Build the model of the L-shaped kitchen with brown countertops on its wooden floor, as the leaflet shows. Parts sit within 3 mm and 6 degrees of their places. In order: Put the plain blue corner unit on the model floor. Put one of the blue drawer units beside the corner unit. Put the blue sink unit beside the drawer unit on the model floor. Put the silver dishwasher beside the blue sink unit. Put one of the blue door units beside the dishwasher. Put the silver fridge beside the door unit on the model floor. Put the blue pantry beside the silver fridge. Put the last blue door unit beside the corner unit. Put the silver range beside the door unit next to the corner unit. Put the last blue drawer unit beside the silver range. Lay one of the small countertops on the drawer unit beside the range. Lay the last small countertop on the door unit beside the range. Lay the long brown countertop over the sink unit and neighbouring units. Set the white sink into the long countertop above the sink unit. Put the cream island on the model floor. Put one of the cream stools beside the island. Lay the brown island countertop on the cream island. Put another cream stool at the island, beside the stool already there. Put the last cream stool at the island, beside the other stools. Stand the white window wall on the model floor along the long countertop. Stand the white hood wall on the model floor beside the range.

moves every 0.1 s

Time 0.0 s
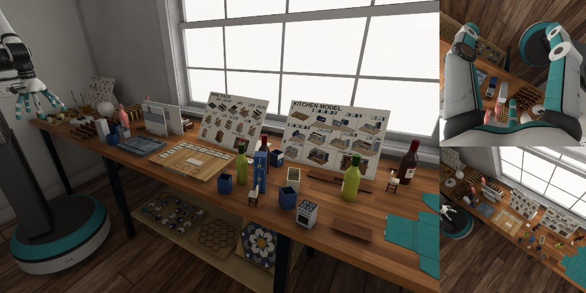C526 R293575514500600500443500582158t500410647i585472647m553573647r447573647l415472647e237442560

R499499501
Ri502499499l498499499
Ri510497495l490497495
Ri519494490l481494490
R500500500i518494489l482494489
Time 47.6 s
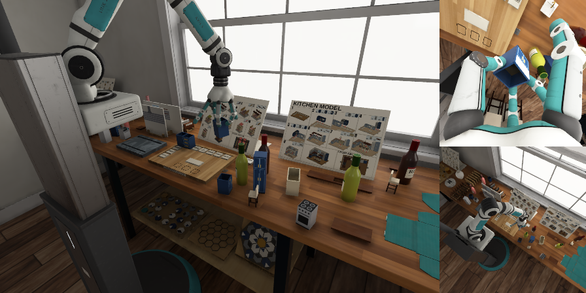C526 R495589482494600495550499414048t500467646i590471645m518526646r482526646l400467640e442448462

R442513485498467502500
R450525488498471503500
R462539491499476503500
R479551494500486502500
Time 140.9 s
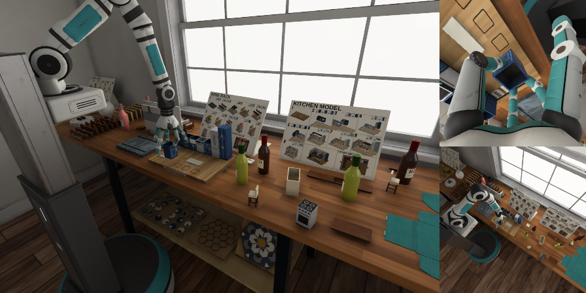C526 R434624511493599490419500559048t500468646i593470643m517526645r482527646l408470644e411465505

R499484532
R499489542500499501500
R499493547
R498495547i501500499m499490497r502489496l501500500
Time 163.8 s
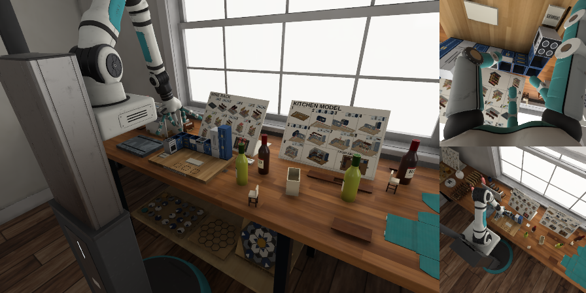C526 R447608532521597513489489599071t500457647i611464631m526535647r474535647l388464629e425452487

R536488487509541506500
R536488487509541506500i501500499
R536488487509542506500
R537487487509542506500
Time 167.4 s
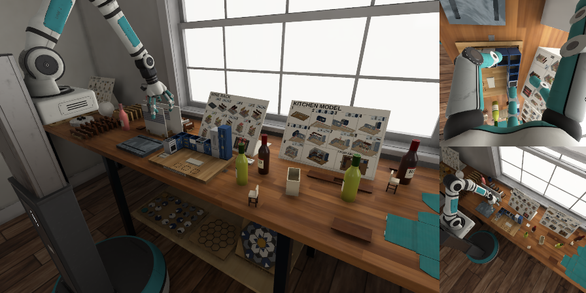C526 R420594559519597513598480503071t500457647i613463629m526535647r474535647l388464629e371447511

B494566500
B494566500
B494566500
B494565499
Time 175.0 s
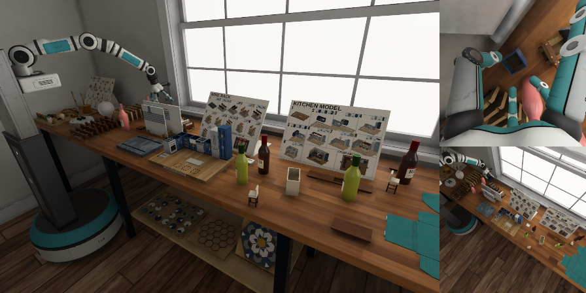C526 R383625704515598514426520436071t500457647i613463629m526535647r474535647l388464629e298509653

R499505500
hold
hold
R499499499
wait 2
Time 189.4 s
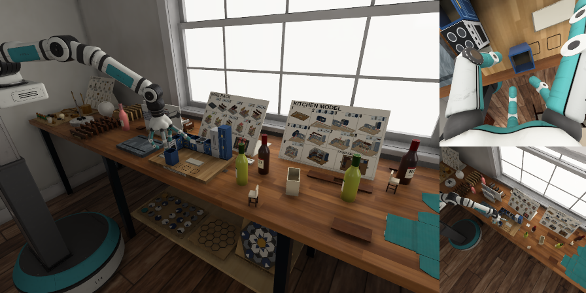C526 R428623512504600503473504404070t500457647i612463629m525535646r475535647l390464632e338511521

R479490516490467507500l497499497
R478492516492469507500
R480494514494475506500
R486496509496485504500
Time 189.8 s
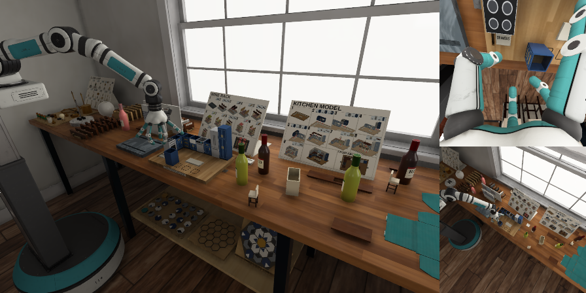C526 R420620518496600492514493401070t500457647i612463629m525535646r475535647l389464631e337503528

R493498504498494502500
hold
hold
hold
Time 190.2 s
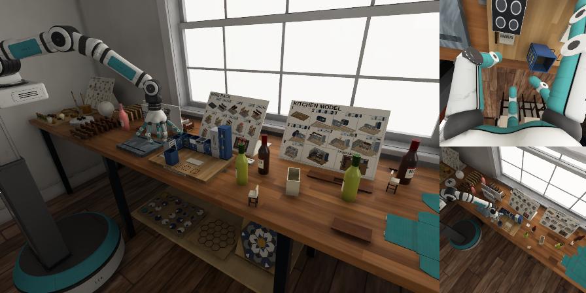C526 R419620518495599491517492402070t500457647i612463629m525535646r475535647l389464631e337502529

B500496500
B500486500
B501472501
B501460501
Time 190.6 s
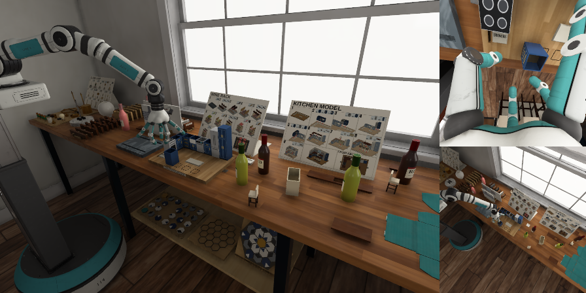C526 R425620515495599491517492402070t500457647i612463629m525535646r475535647l389464631e342502526

B501452501
B501448501
B501449502
B501455502
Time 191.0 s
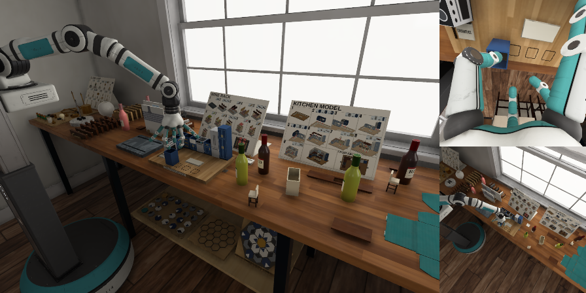C526 R444621502495599491517492402070t500457647i612463629m525535646r475535647l389464631e360502514

B501464501
R496497501500500500500 B501477500
B500490500
hold
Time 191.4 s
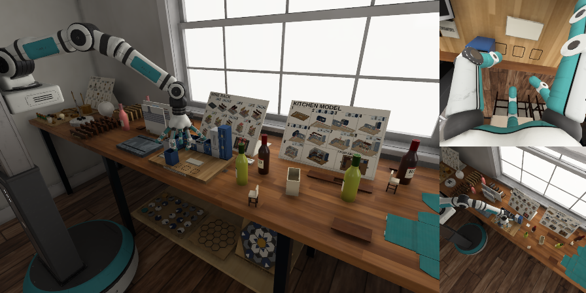C526 R451620498494599491517492402070t500457647i612463629m525535646r475535647l389464631e368501508

hold
hold
hold
hold
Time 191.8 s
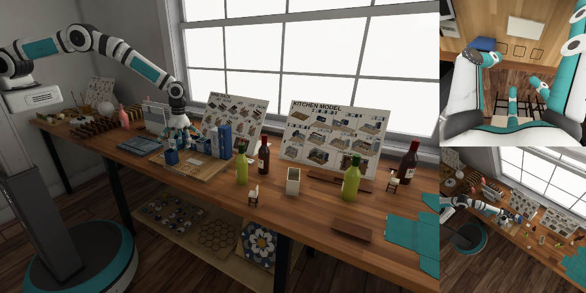C526 R450621498494599491517492402070t500457647i612463629m525535646r475535647l389464631e368502508

hold
hold
R492497505498491503500
R485497510496482506500
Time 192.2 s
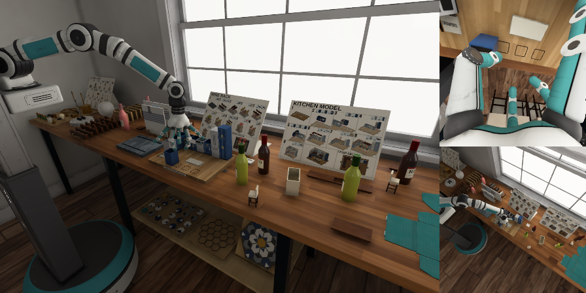C526 R449620499492599489526491404070t500457647i612463629m525535646r475535647l389464631e368502509

R482496514496475508500
R481496514495471511500
R481495513495469513500
R481496513496470513500
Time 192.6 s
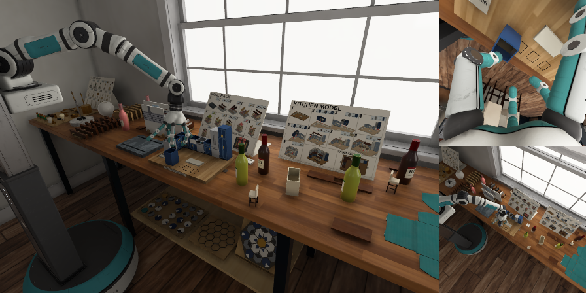C526 R441619505484596477565493424070t500457647i612463629m525535646r475535647l389464631e368499515

R482496512498475512500
R484497511498481510500
R490497506499490505500
R496498502500497502500
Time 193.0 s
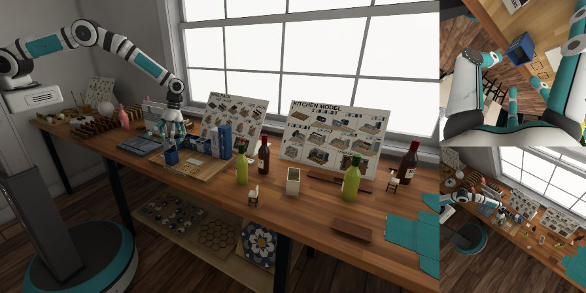C526 R436618508479593471581500442070t500457647i612463629m525535646r475535647l389464631e367498520

hold
R499499500500500500500
R498499500
hold
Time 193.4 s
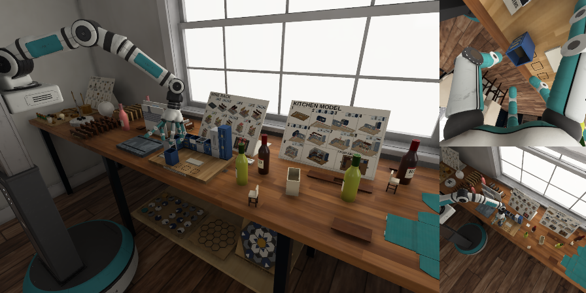C526 R436618508479593471582500442070t500457647i612463629m525535646r475535647l389464631e367498520

R498500499
R499507499
R499516500
R498523500
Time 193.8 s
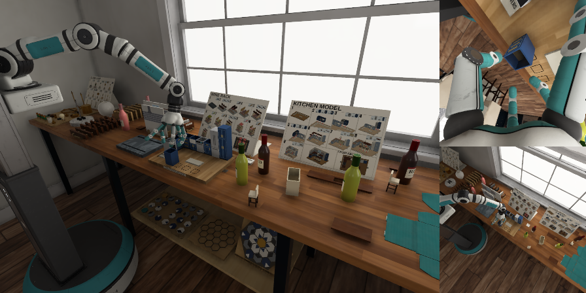C526 R436623508479593471581500442070t500457647i612463629m525535646r475535647l389464631e368501520

R499525500
R499524500
R499520500500500499500t500502500m500499500r501499500l498499498
R498515500t500505500m498496500r503496500
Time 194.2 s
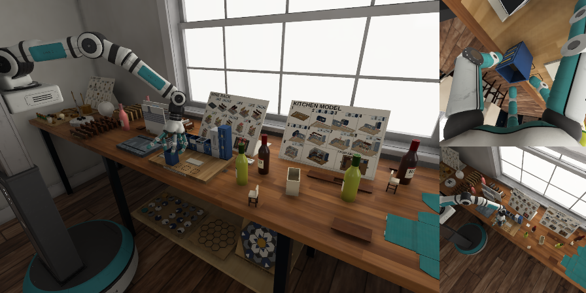C526 R436633508479593471581500442068t500458647i612463629m525535646r475534647l388464630e370510520

R498509499t500508500m496493500r505493500
R499504499t500510500m494492500r506491500
R500501500m493491500r506491500
Rt500505500m497497500r503496500
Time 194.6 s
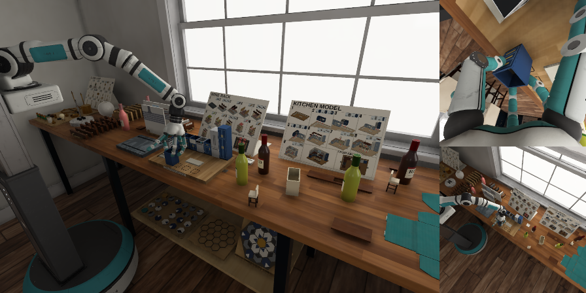C526 R436635508479593471581500442051t500466647i612463629m519527647r481527647l387463629e370512520

R498499500t500504498m500499499
Rt500509496i497501503m498496498r503495497l502501502
Rt500513494i494502505m495491496r506490495l505502505
Rt500514495i494502505m495490496r506489495l508503507
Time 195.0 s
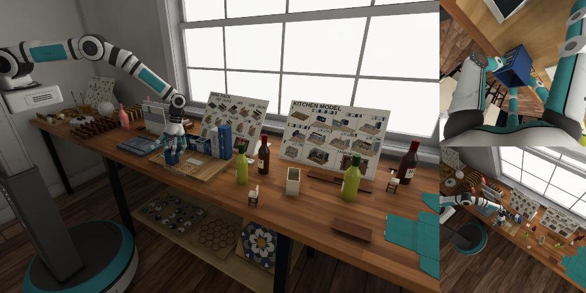C526 R436635508479593471581500442049t500468646i608465633m519527646r482527647l391465633e370512520

Rt500514495i494502505m495489496l508502506
R499497500500501500500i494502505m495490496l507502505
R498490501500504498500i494502504l506502504
R496483502500509495500i494502504r505489495l506502504
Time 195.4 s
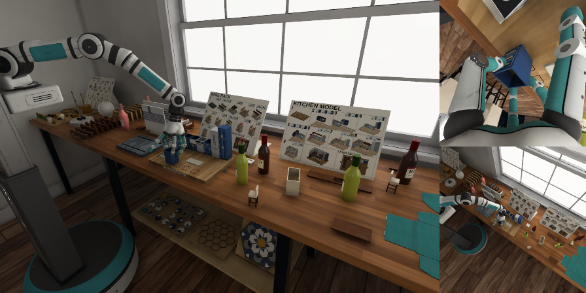C526 R436633509480594472579498438049t500468647i601467639m519527646r482527647l400467639e370510520

R494479504500522491500i494502504m496490496l506502504
R491479505501534487500i493502504r504489495l506502504
R491481506501540485500i493502504r504489496
R490483507502542486500
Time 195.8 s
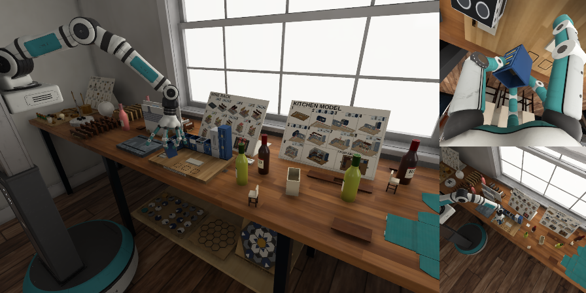C526 R433625511486597481538487408048t500468647i593469643m519527646r482526646l406469643e367496519

R490485507504542487500t500514494i495502502r503489496
R490486507504543488500
R490487506505543490500
R491488506506543491500
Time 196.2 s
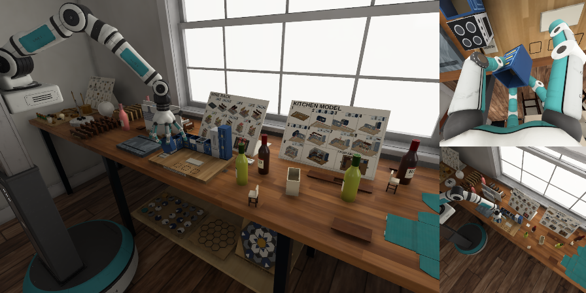C526 R429620515495600493474492404048t500468647i589471645m519527646r482526646l406470644e363484517

R491488506507543493500m497490497
R490488507508543494500
R490488507509544495500
R490488506510544496500
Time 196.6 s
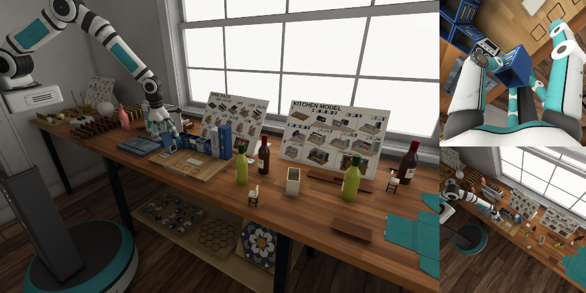C526 R426615518504600506420507440048t500468647i589471645m519527646r482526646l406470644e358476514

R490487506511543498500
R490487507512542499500
R489488508513542501500m498489496r502488496
R488490509514542502500
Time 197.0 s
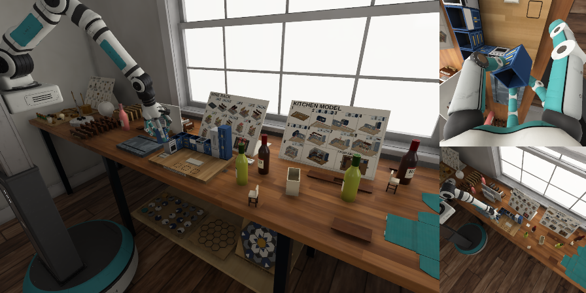C526 R422610522512597519401512501048t500468647i589471645m519526646r482526646l406470644e353469512

R487494510514541503500
R487501510514539504500
R490512508512531504500
R494522504509521503500
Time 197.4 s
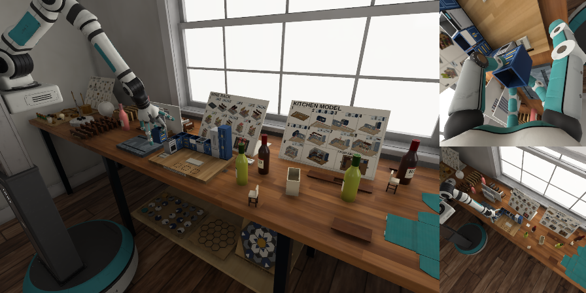C526 R418613526520594528415502552048t500467647i589471645m519526646r481526646l406470644e352467510

R496532502505510502500
R498537500
R499535500500500500500
R499527500
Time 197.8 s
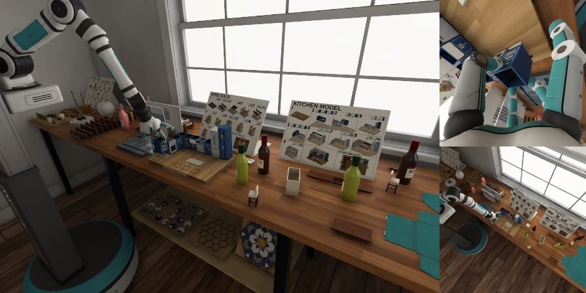C526 R418628526520593530418499557048t500467647i589471645m519526646r481526646l406470644e359477510

R498515500m499489497r502488496
R498505500
hold
hold
R499499499
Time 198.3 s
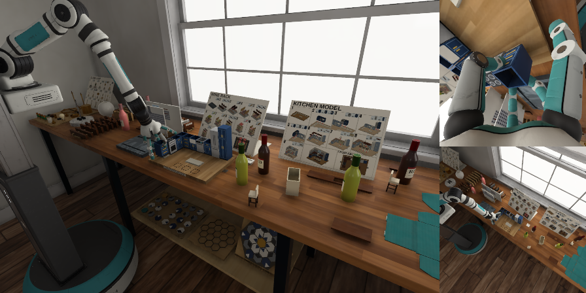C526 R418631526520593530418500557048t500467647i589471645m519526646r481526646l406470644e361481510

hold
R499499500
hold
R499499501500501499500
R500501502499501499500
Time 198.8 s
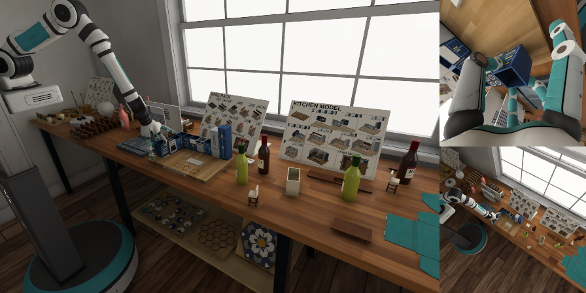C526 R418631526521593530418500557048t500467647i589471645m519526646r481526646l406470644e361481510

R500502504
R500503504499501499500m500489497r501488497
R500503503499501499500
R500503503
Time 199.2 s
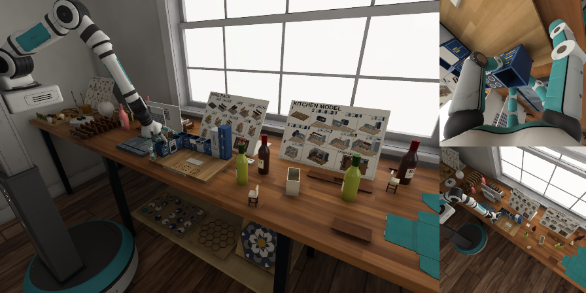C526 R419633528522594528419502558048t500467647i589471645m519526646r482526647l406470644e361482511

R500503502499500500500
R500504501
R500505500
R499504499
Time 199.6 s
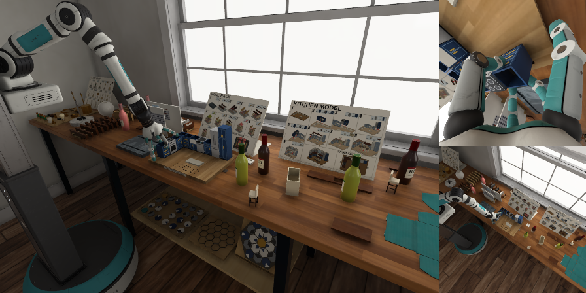C526 R419635528521594527419502558048t500467647i589471645m520526646r482525647l406470644e362484512

hold
R499499500
hold
hold
Rr500488496
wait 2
Rt500509497m500494498r500494498
Rt500501500m500499500r500499500
Rt500499500m501500500r500501500
Rm501500500r499500500
